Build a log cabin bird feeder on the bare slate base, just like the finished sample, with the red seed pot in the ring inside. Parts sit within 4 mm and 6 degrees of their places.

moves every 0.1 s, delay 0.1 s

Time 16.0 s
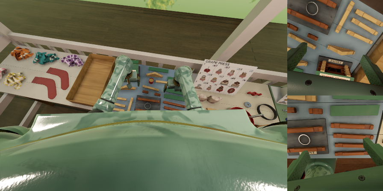C567 R555668331500600500600500502110e564610259 L476655334499600499400499498110e452606267

hold
R500502500 L500502500
R500506500e500507500 L500506500e500507500
R500513500e500514500 L500513499e500514500
R500519499e500520499 L500519499e500520499
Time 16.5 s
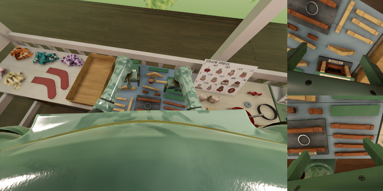C567 R555669331500600500600500502110e564609259 L476655334499600499400499498110e452605267

R500524499e501521500 L500524500e499521500
R500526500e501522500 L500526500e498522500
R500525500e501521501 L500525500e499522500
R500522500e500522500 L500523500e499522500
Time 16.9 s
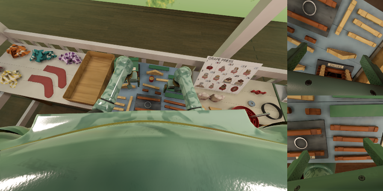C567 R555671331500600500600500502110e564609259 L476657334499600499400499498110e451605267

R500520500e500521500 L500520500e500522500
R500521499e500522500 L500520499e500522500
R500520499e500521500 L500520499e500522499
R500520500e500521500 L500520500e500521500
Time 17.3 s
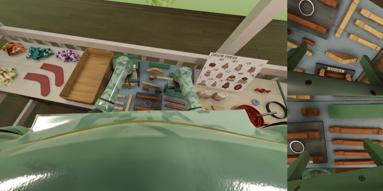C567 R555670330500600500600500502110e564609259 L476657334499600499400499498110e451605267

R500521500e500521500 L500521500e500521500
R500521500e500521500 L500521500e500521500
R500519500e499521500 L500520499e501521500
R500519500e500521500 L500520500e500521500
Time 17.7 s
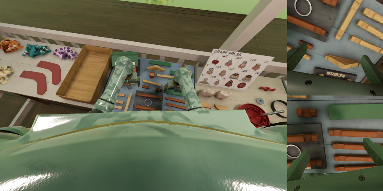C567 R555670330500600500600500502110e564609258 L477657334499600499400499498110e451605267

R499519499e499522500 L500518500e501522500
R500514499e498521499 L499513500e503521499
R500506500e498512499 L500506499e502512499
L500502499e501504500
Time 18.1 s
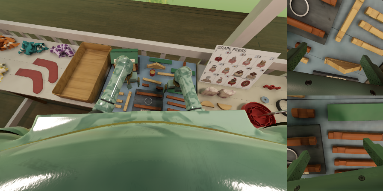C567 R555668330500600500600500502110e564610258 L477655333499600499400499498110e452606266

hold
hold
hold
L500500500
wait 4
L496499500500505500460
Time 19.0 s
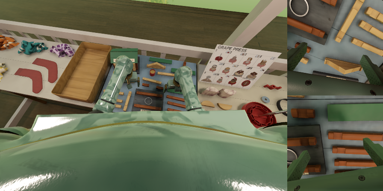C567 R555668330500600500600500502110e564610258 L476655333499600499400499499110e452606266

L492499501500511500460
L488500501500515500460
L485501501500518500460
L485501501500520500464
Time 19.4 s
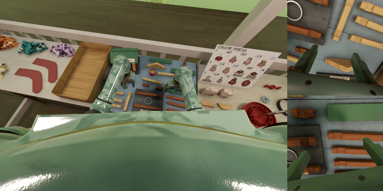C567 R555668330500600500600500502110e564610258 L472655334499600499402499518039e447607267

L485501502500520500500
L485502502500519500500
L485502502500519500500
L485503501500519500500
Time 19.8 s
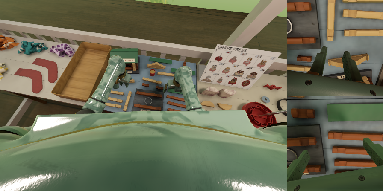C567 R555668330500600500600500502110e564610258 L465656335499600499411500546032e439606268

L485503501500519500500
L485504501500519499500
L485504502500519499500
L485504502500519500500
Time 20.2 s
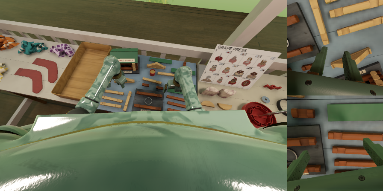C567 R555668330500600500600500502110e564610258 L459657335500600499428500569032e432605269

L485504502501519500500
L485505501501519500500
L485505501500519500500
L485505501500520500500
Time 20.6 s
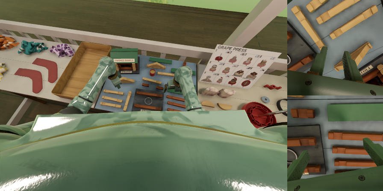C567 R555668330500600500600500502110e564610258 L453659336500600500450500587032e425604270

L485506502500519500500
L485506502500519500500
L485506501500519500500
L485507501500520500500
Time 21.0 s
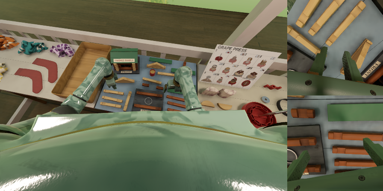C567 R555668330500600500600500502110e564610258 L446662337500600500477500597032e419602271

L485507502501519500500
L485507502501519500500
L486508501500519500500
L487508501500516500500
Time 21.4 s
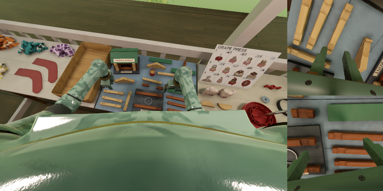C567 R555668330500600500600500502110e564610258 L440665338500600500505500600032e414600271

L490507501500512500500
L494503501500507500500
hold
hold
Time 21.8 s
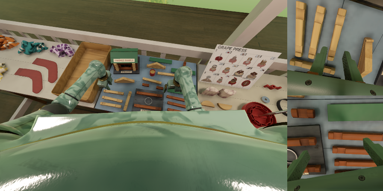C567 R555668330500600500600500502110e564610258 L437667338500600500517500599032e413599272

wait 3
R500499500e499505500 Le499505498
Re498509499 L501499499e497509498
Re496513499 L500499499e496512499
Re494515499 Le495513500
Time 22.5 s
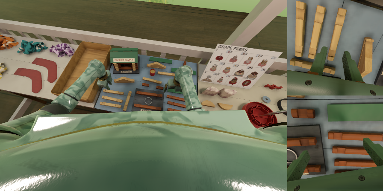C567 R555666330500600500600500502110e563611257 L437665338500600500517500599032e412600271

Re492518500 Le495515500
Re491519501 Le495516500
R500499500e491519501 L500500500500500500500e495517501
Re490518502 Le495516501
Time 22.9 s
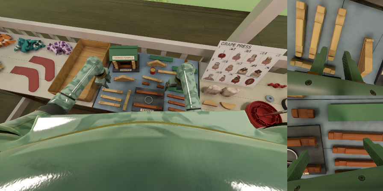C567 R555657329500600500600500502110e560611257 L437656337500600500517500599032e410598271

Re490516502 Le496514502
R500500500e492513502 Le496511502
R500501500e494509502
L500501499
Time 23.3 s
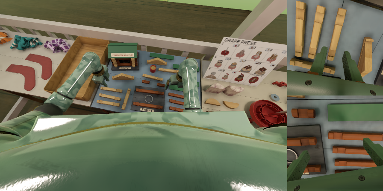C567 R555652329500600500600500502110e556611257 L437651337500600500517500599032e408598271

hold
L500500500
hold
hold
hold
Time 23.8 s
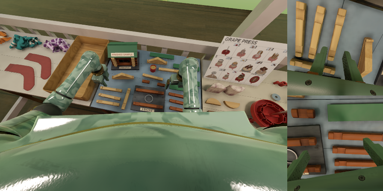C567 R555652329500600500600500502110e556610257 L437650337500600500517500599032e408597271

Re513501500
Re531500502
Re544498505
Re548494508
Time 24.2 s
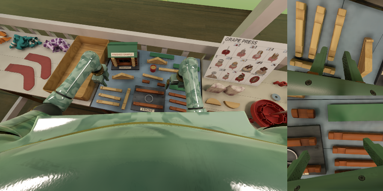C567 R555651329501600500600499502110e567610258 L437650337500600500517500599032e408597271

R500500499e549490511
Re549485514
R500500499e547481517
R500500499e544477519
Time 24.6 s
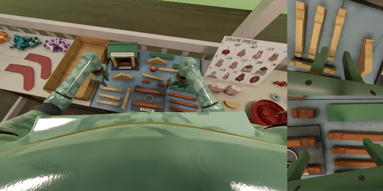C567 R555651329501600500600499502110e586604264 L437650337500600500517500599032e408597271

R500500498e539474521
Re535472522
R500500499e530471522 L500500499
R501500499499500501500e525470523
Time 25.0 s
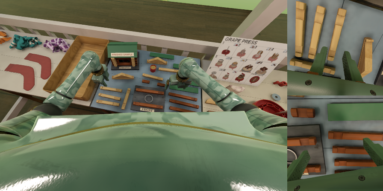C567 R555652329501600501600499502110e601593273 L437650337500600500517500599032e408597271

R501500499e521469523
Re517469523
Re514469522
Re510470522
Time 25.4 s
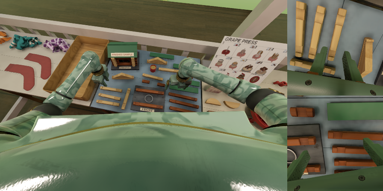C567 R555652329501600500600499502110e608581283 L437650337500600500517500599032e408597271

Re507470521
R500500499e504470521
R501500499e501470521
Re500478515
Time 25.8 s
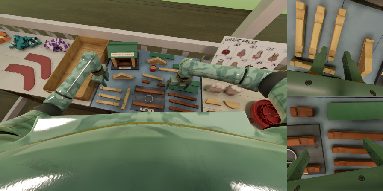C567 R555652328500600500600500502110e610568292 L437651337500600500517500599032e408597271

hold
R500499499
hold
hold
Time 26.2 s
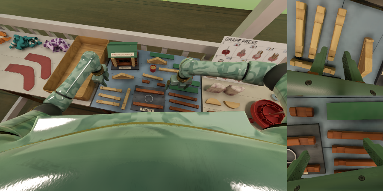C567 R555652328500600500600500502110e610566293 L437650337500600500517500599032e408597271

hold
Le489491505
L501499500e478481511
L500499500e475476514
Le478475514
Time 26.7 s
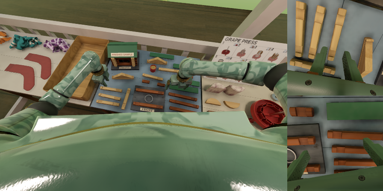C567 R555652328500600500600500502110e610566293 L437650337500600500517500599032e401591275

Le481474515
Le483474515
L500500499e486474515
Le489474515
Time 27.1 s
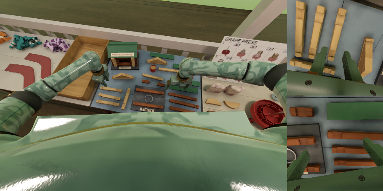C567 R555651328500600500600500502110e610566293 L437650337499600500516500599032e394580281

Le491474515
Le493475515
L500499499e496475516
Le498475515
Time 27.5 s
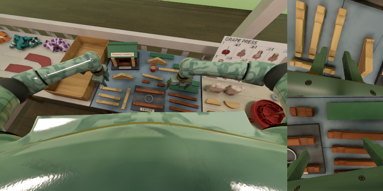C567 R555651328500600500600500502110e610566293 L437651337500600500516500599032e392569288

Le499480512
hold
hold
L500500500500501500500
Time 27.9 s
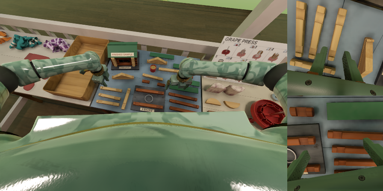C567 R555651328500600500600500502110e610566293 L437650337500600500516500599032e391564290

hold
hold
L500499499
hold
Re501501501 Le499500501
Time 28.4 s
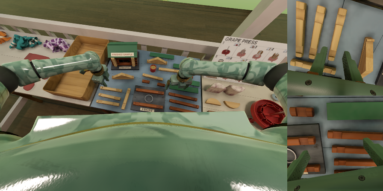C567 R555651328500600500600500502110e610566293 L437650337500600500517500599032e391564290

Re502503501 L500499500e498502502
R500499500e503504501 Le497504501
Re504505501 Le496505501
Re504506501 Le496506501
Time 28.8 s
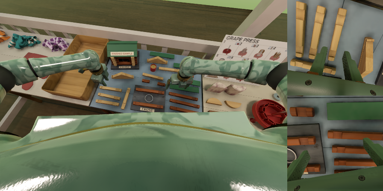C567 R555648328500600500600500502110e611564293 L437647336500600500517500599032e390562290

Re504507501 Le495507501
Re505507502 Le495508501
Re505509502 L500499499e495509501
Re505509502 Le494509501
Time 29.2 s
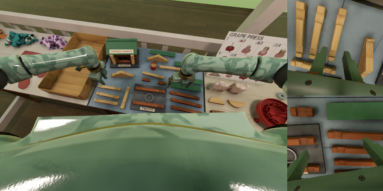C567 R555640327500600500600500502110e613559292 L437639335500600501517499599032e388558289

R501499500e505510502 Le494510501
Re505510502 L500499500e495511502
Re505510503 Le495510502
Re504511503 Le495510502
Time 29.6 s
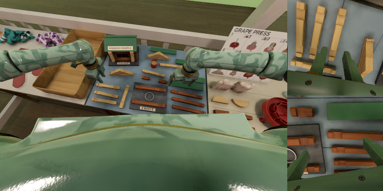C567 R555631325500600500600500502110e616555292 L437630334500600501517499599032e385553288

Re504511503 Le495511502
Re504511503 L499500500e495511502
Re504511503 Le495511502
Re504511504 Le496511502
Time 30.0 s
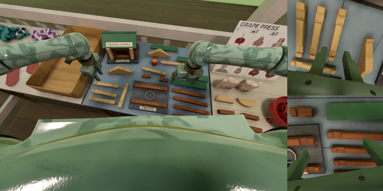C567 R555622323500600500600500502110e618551291 L437621332500600501517499599032e383549287

Re503511504 Le496511503
Re503511504 L500500499e496512503
Re503511504 Le496512503
R500500500e503511504 Le496512503
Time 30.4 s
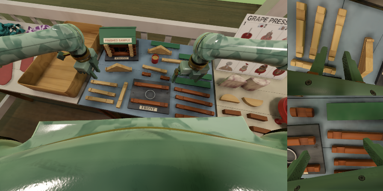C567 R555614321500600500600500502110e619547290 L437613329500600501517499599032e381546286

Re503511504 Le497511503
Re502511504 Le497511504
Re502511505 Le497511504
Re502511505 Le497512504
